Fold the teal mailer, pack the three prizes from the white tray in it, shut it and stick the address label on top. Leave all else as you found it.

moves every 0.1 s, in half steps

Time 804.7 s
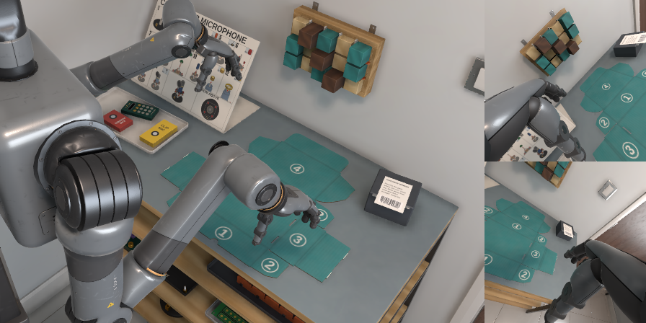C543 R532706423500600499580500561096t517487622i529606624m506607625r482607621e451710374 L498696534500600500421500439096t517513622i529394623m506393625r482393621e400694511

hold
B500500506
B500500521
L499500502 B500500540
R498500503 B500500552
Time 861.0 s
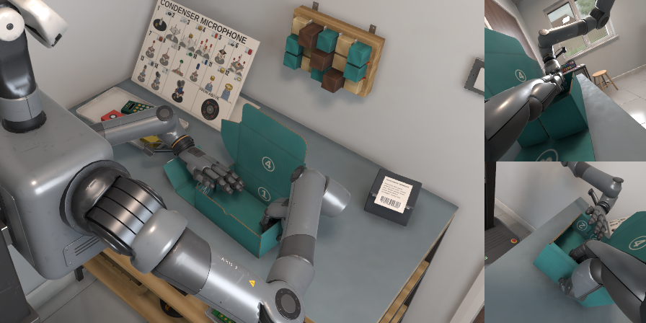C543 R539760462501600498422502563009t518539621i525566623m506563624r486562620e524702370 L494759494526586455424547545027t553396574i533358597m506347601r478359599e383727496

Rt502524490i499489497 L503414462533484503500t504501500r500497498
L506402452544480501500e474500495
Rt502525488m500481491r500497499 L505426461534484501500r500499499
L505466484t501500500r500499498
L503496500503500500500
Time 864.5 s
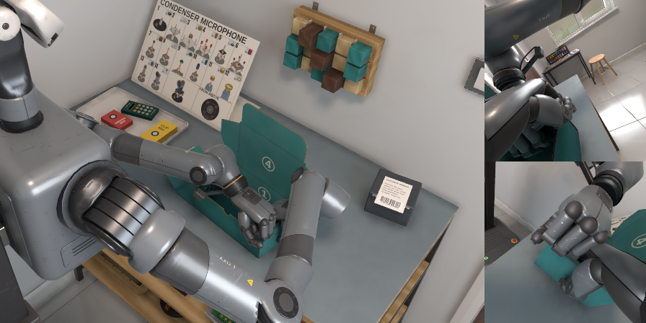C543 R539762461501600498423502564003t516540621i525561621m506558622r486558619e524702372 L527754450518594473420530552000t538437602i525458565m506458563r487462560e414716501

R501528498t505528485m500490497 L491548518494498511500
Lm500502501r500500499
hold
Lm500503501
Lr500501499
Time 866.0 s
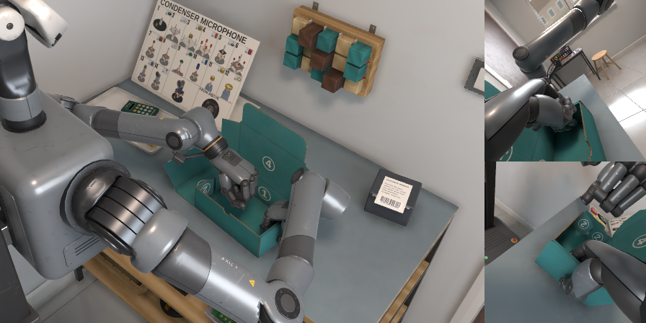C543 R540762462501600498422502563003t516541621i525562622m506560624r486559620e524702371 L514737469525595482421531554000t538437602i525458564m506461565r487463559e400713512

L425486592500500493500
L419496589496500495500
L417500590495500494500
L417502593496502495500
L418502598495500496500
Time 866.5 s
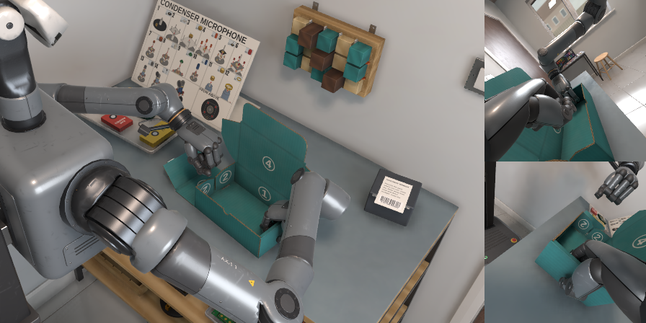C543 R540762461501600499423502563003t516541620i525562622m506560624r486559620e524702371 L493736493531593479424537553000t538437602i525458564m506459565r487463559e374706520

L416504607497498498500
L416506610497498498500
L422510609497496498500
L445520599497492498500
R500510500 L484534583498490496500
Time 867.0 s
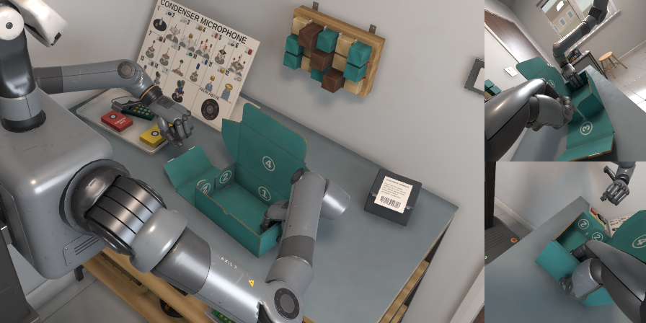C543 R540762461501600499423502563003t516541620i525562622m506560624r486559620e524702371 L475739521535591478422541547000t538437602i525458564m506459565r487463559e357699519

L514538561498490496500
L516524532
hold
hold
hold
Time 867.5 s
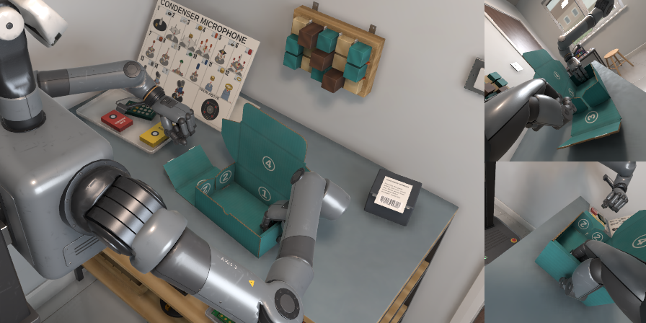C543 R540762462501600498423502563003t516541620i525562622m506560624r486559620e524702371 L478743527537590479421543545000t538437602i525458564m506459565r487463559e360702518

hold
hold
L497500500
L496498499
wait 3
Lt499501503i499504506m500501501r500500501
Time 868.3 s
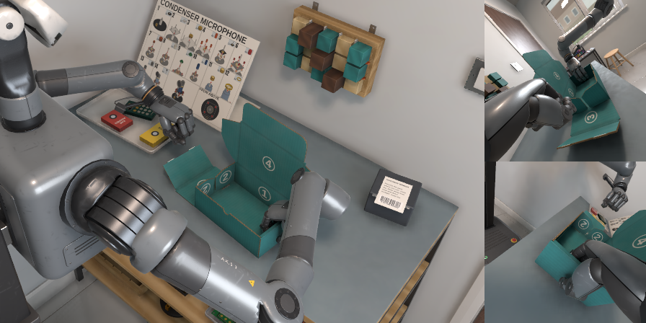C543 R540762462501600498423502563003t516541620i525562622m506560624r486559620e524702371 L477742526537590479421543544000t538437602i525458564m506459565r487463559e359702518

Rt505526487i499493498m500488495r500499500 Lt497517515i499504530m500501516r500502508
Lt492541522i500481555m500483545r500497536
Lt488557518i504442556m500456556r498469558
Rr500500499 Lt484551506i505438537m500436542r495432552
Lt486538498i504451504m500447517r495439528
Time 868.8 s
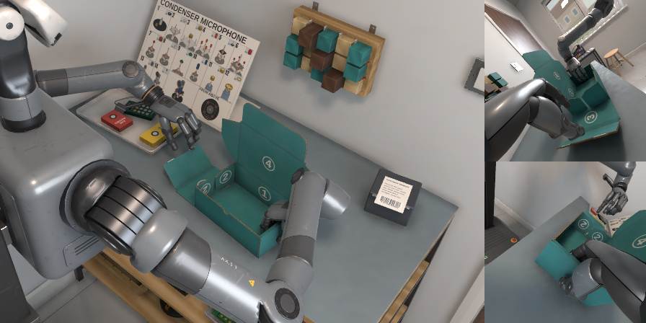C543 R540762462501600498423502563003t517541621i525562622m506560624r486559620e524702371 L477742526537590479421543545057t527492626i527414628m506423623r486437618e359702518

Lt490521495
Rr500497499 Li501491497m500489498r498484498
Lt498504499m500496499r499491498
hold
hold
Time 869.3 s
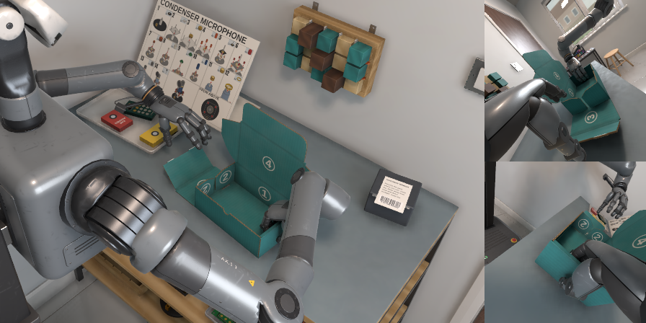C543 R540762462501600498423502563003t517541621i525562622m506560624r486559620e524702371 L477742526537590479421543545096t517513622i529397624m506393624r482394621e359702518

Lr500499500
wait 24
Ri499492498m500487495r500499500
hold
hold
hold
L506526499491500483500
L511550498481500465500
L516556489478502463500
L523546480481504468500
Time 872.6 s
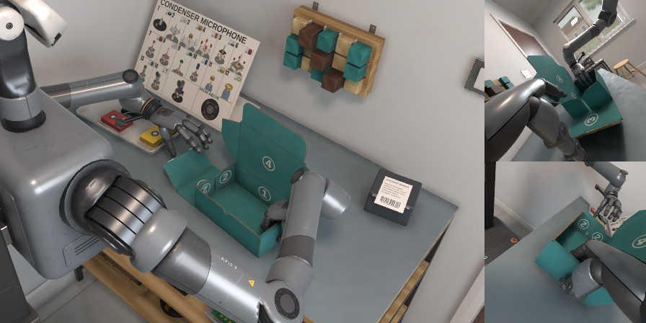C543 R540762462501600498423502563003t517541621i525562622m506560624r486559620e524702371 L479750525553579469431561540096t517513622i529397624m506393624r482393621e362712511

L526528472487504475500
L526510472489504482500
L523486477491504488500
L519462482494504491500
L521434479496504492500e497494508
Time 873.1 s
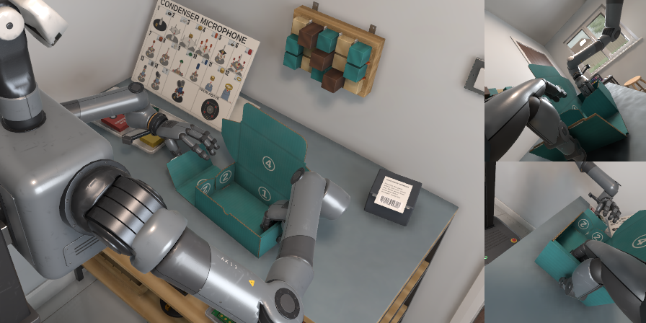C543 R540762462501600498423502563003t517541621i525562622m506560624r486559620e524702371 L486749518564566460444575535096t517513622i529397624m506393624r482393621e368719505

L530416470495502494500e496490512
L541418459495500494500e504494511
Rt505527486r500500501 L552428449493500492500t500498501e516500505
L558450444493500492500e527506501
L561468443495500494500t501496501
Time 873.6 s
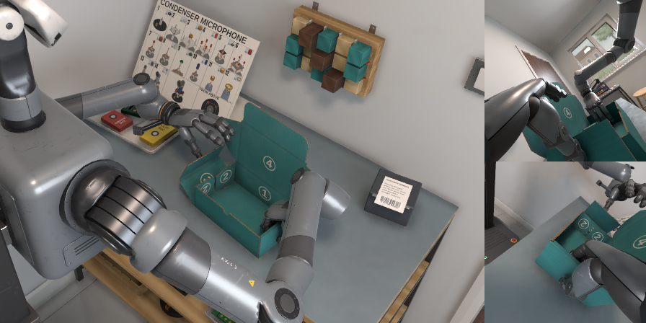C543 R540762462501600498423502563003t517541621i525562622m506559624r486559621e524702371 L497729506567560456450580532096t516515621i529397624m506393624r482393621e371718508

Rr500503501 L557486445498500493500t501496501
L549498452496500495500t501496501
Lt501496502
Ri499492497r500500499 L500504503
L467504537502500501500
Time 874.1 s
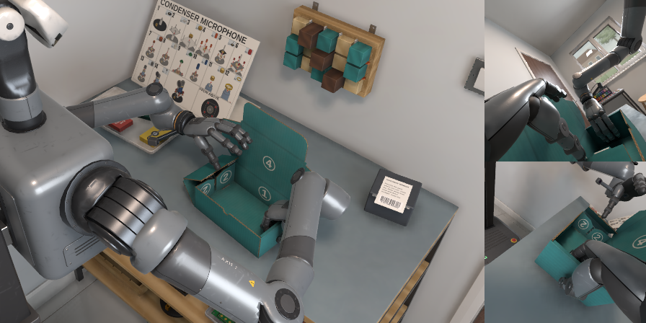C543 R540762462501600499423502563003t517541621i525562622m506560624r486562621e524702371 L506727497569557455452582531096t517511623i529397624m506393624r482393621e377720506

Rr500497499 L440510562505500504500e457486510
Rt505526486r500495498 L432528569504500505500t500501500e457486507
L438550566502500507500t500502499e467492500
Rr500499500 L456572547502500504500e487504490
L474586528t500503499
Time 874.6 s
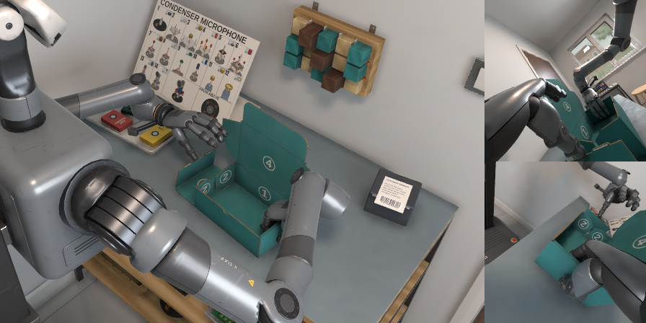C543 R540762462501600498423502563003t517541621i525562622m506560624r486559620e524702371 L490737513567561457449579533096t518510623i529396624m506393624r482393621e368718506

L496574505t499504499
Rr500501500 L513550490
L523520480497500498500
L527494475494500491500
R500510497r500498499 L528472473491500486500t501495502
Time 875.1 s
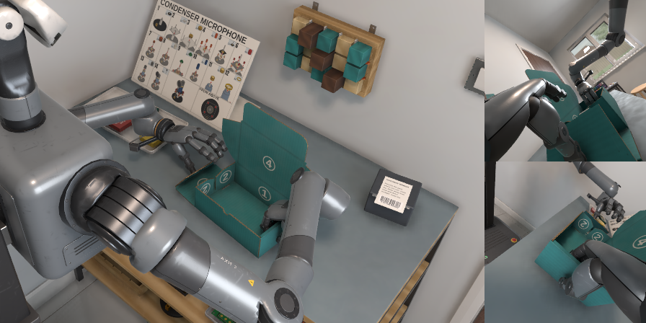C543 R540762462501600498423502563003t517541621i525562622m506560624r486560620e524702371 L492747511568559456451581532096t516519619i529396624m506393624r482393621e372722502

L525460474486502482500t502492503
L526464472484504478500t502491503
L525478474486504479500t502492503
L524490475489504482500
L520496480491502486500
